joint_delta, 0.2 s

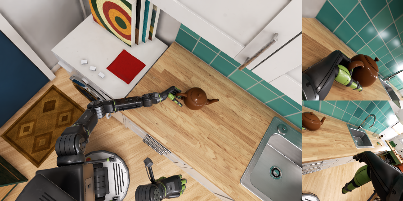R joints 121 15 -88 105 -96 92 -90, 426 30 1199, 0 0 -100, 100 0 0, 96, tips 15 -12 123, 21 106 124, 4 106 125, -13 107 122, -28 104 102. L joints 15 41 -8 77 -17 -6 145, 637 453 971, 87 -48 -8, -48 -88 -1, 23, tips 13 7 124, 20 -30 83, 10 -31 96, -10 -40 64, -21 -39 59. Torso joints 458. Camera 279 129 2083, 14 28 -95, 98 -14 10

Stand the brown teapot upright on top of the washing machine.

R500500500501500500501500 L498490515501497510499499t500500500i500501494m500500500r500501501l500500500
